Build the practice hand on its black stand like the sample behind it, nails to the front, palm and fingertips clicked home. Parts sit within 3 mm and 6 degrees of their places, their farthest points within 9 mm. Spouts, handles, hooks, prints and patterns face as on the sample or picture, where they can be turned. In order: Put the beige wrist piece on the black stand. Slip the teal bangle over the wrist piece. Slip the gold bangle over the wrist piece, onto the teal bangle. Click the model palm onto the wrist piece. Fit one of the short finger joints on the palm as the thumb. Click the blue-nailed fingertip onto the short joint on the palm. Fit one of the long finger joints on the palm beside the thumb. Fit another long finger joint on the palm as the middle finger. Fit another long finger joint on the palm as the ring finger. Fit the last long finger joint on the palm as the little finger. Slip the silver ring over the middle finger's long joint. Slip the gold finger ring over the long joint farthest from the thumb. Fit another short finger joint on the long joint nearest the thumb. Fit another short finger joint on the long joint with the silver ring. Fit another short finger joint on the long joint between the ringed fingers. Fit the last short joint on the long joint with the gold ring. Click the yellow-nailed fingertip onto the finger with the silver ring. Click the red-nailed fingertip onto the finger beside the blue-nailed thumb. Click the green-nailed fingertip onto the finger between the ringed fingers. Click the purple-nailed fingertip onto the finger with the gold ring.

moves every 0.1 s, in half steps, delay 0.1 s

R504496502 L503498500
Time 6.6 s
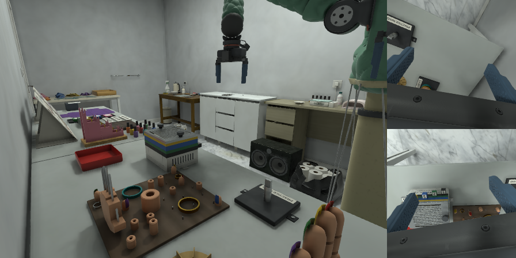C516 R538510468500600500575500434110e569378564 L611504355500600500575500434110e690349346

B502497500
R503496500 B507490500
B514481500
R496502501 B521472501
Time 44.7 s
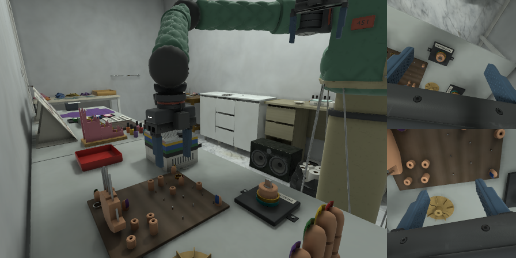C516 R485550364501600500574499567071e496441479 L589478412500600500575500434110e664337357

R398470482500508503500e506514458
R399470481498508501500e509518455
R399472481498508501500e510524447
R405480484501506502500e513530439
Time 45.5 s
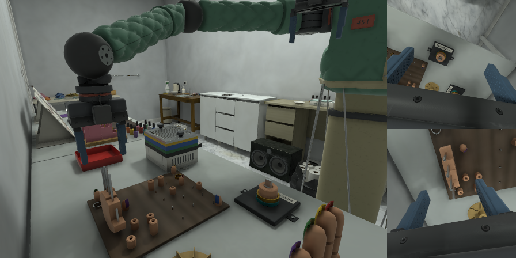C516 R449546357500600500580500560071e498445467 L589478412500600500575500434110e664336357

hold
hold
R506498500500500500500
R504508499
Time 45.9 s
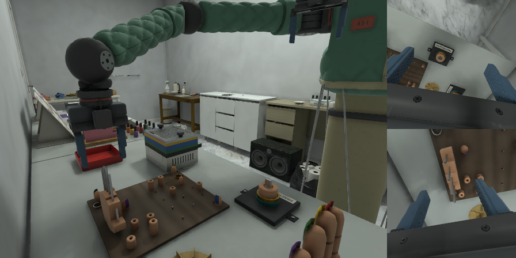C516 R449547357500600500580500560071e498446466 L589478412500600500575500434110e665337357

R502528499
R502546499
R503556500
R503560500e516552460
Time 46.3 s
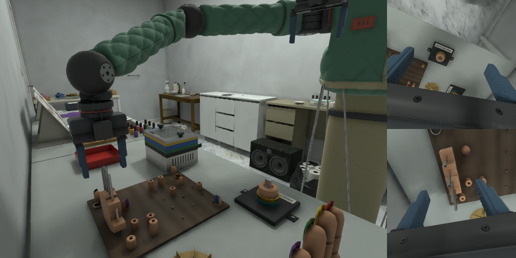C516 R449555357500600500580500560071e499450465 L589478412500600500575500434110e665337357

R503560500e517552459
R506554500e517550459
R504544502
R503526500
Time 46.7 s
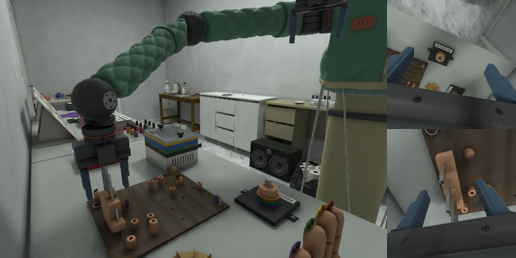C516 R449568357500600500580500560071e500457461 L589478412500600500575500434110e665337357

R501508502
R503498500
hold
hold
R504494502500500500460
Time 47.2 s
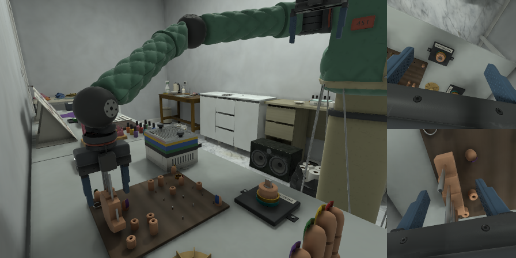C516 R449571357500600500580500560071e501460460 L589478412500600500575500434110e664337357

R503494500500500500460
R503496500500500500460
R503496500500500500460
R503496503500500500460
R504494502500500500468
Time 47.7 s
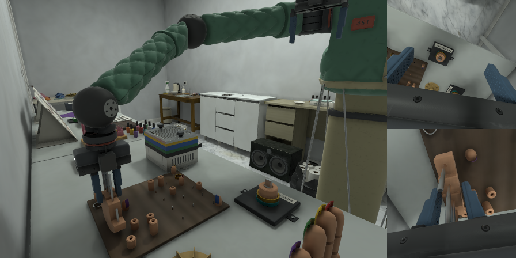C516 R449571357500600500580500560031e501460460 L589478412500600500575500434110e664337357

R504496502
hold
R503488500
R503472500
R504454502
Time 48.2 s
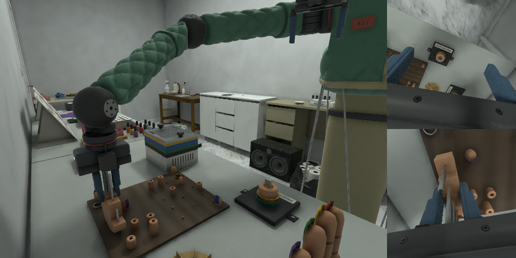C516 R449571357500600500580500560025e501460460 L589478412500600500575500434110e664337357

R508442503
R525438505e498472504
R557442509
R585450514
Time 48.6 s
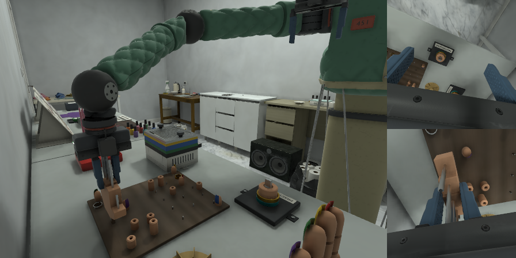C516 R450561357500600500580500560025e499454464 L589478412500600500575500434110e665337357

R605468518500498500500
R609482520e494484521
R612486520e496484514
R613486519e497488515
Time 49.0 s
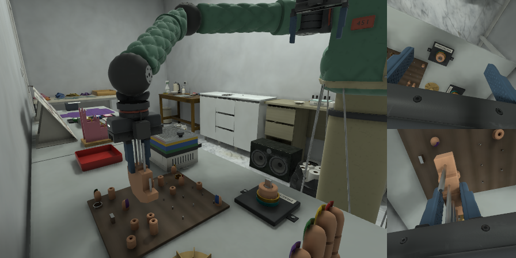C516 R470554361500600500579500561025e496445474 L589478412500600500575500434110e665337357

R612484520e496494514
R615486521e499492508
R616484522e500492500
R612484520e500494503
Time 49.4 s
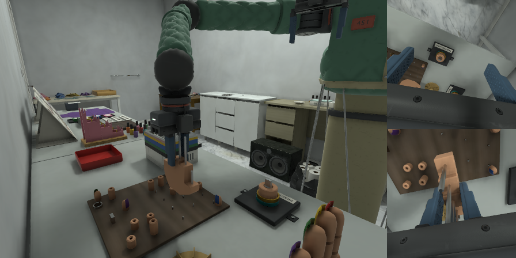C516 R493552365500600500579500561025e495441480 L589478412500600500575500434110e664337357

R612486520e500500497
R615484521e500496494
R615486521e501496486 Le488516489
R611486519e503498482
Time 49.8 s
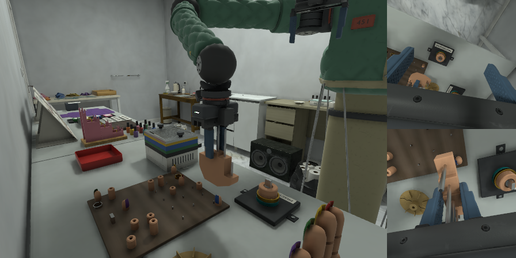C516 R516549369500600500579500561025e495438481 L589478412500600500575500434110e664336357

R612486520e503500479
R611484519e503498476
R608488519e504502473
R588498517e504508473
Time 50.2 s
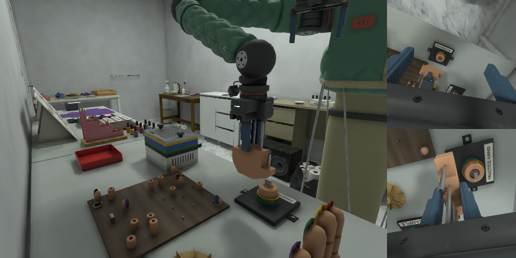C516 R539547374500600500579500561025e496436478 L589478412500600500575500434110e664337357

R553516510
R524524503
R508516501
hold
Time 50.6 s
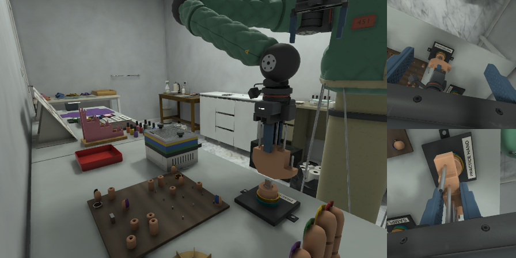C516 R551550376500600500579500561025e496438474 L589478412500600500575500434110e663337357

R503496500
hold
hold
R503498500
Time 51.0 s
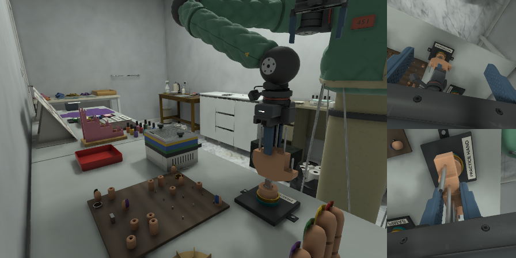C516 R551551376500600500579500561025e497438474 L589478412500600500575500434110e664337357

R502504499
R502510499
R502512499
R503518500
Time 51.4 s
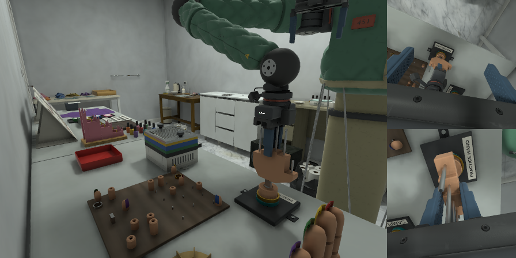C516 R551552376500600500579500561025e497439473 L589478412500600500575500434110e664337357

R504522502
R504522502
R503516500
R503516500
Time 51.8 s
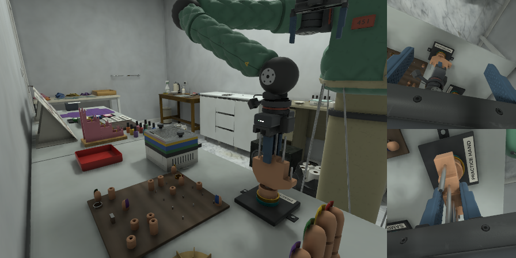C516 R551557376500600500579500561025e497442472 L589478412500600500575500434110e664337357

R503518500
hold
hold
hold
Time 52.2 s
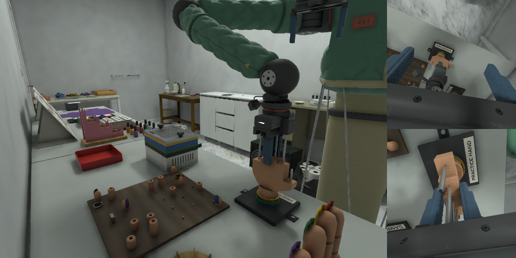C516 R551558376500600500579500561025e497443472 L589478412500600500575500434110e663337357

R503524500e502516490
R503528500e504518486
R503528500e502518490
hold
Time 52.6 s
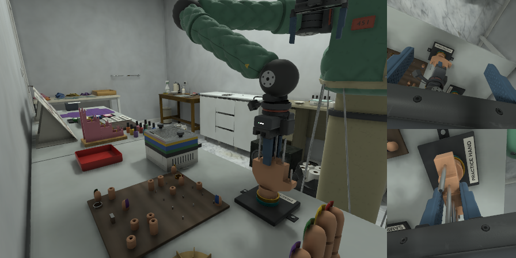C516 R551558376500600500579500561026e497443471 L589478412500600500575500434110e664338356

hold
hold
hold
hold
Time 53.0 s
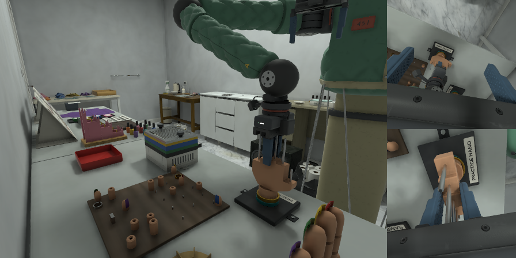C516 R551558376500600500579500561025e497443471 L589478412500600500575500434110e664338356

R503518500
R503510500
R503500500
R503494500
R503492500
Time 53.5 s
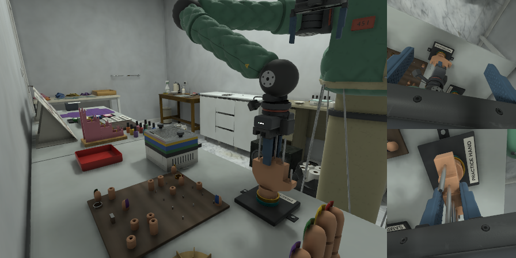C516 R551558376500600500579500561025e497443472 L589478412500600500575500434110e664338356

hold
hold
hold
hold
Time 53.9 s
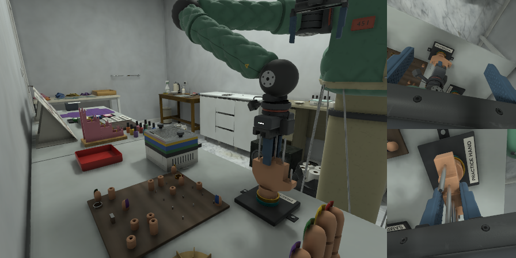C516 R551558376500600500579500561025e497442472 L589478412500600500575500434110e665337356

hold
R503496500
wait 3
R503496500500500500512
hold
hold
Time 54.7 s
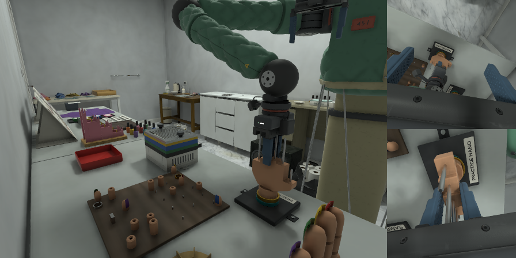C516 R551558376500600500579500561029e497442472 L589478412500600500575500434110e664337357

hold
R504490502
R504466502
R503438500
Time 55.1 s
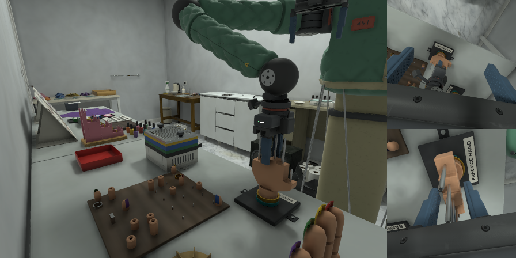C516 R551556376500600500579500561037e497442472 L589478412500600500575500434110e664337357

R503414500e499460514
R501398502e500452518
R498392501e499450524
R482410507e499462530
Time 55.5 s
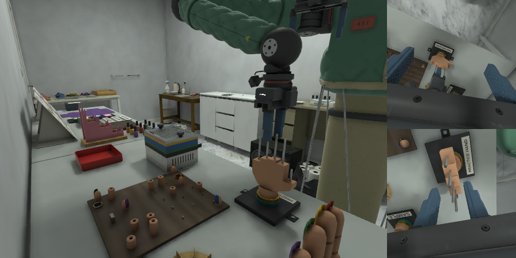C516 R551539376500600500579500561037e496433476 L589478412500600500575500434110e664337357

R453458519501500502500e495484541
R428516530503500503500e494514542
R419554532e494532534
R424568528503500503500
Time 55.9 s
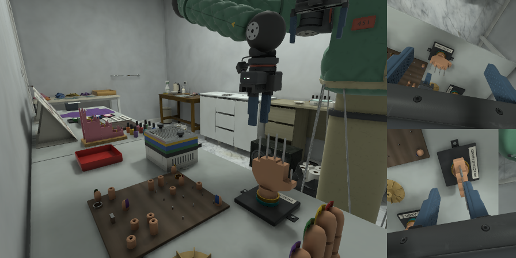C516 R540534380499600501579500561037e496429486 L589478412500600500575500434110e664337357

R430572528504500505500
R431572527504500505500
R430574528504500505500e498538510
R430574528504500505500e498536504
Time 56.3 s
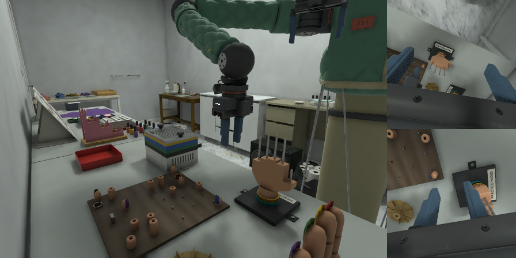C516 R524549386497600503579500561037e494436492 L589478412500600500575500434110e664337356

R430570528e498536507
R430572528503500503500e498538501 Le487512490
R438574526503500503500e501540492
R453570519503500503500e501542486
